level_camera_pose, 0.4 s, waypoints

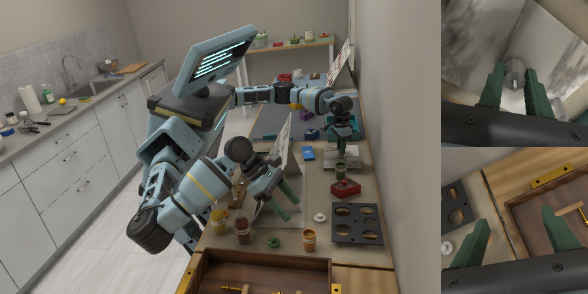R 87 573 711, 54 78 -32, -49 -1 -87, 64. L 407 770 1305, -2 100 -1, -9 0 100, 24. Base. Camera 1682, -8 45 89, 98 17 0
R522643428554578468451499413064 L602693576498600499491500600024 B500500500

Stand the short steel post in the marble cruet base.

L602693577499600499557501582021
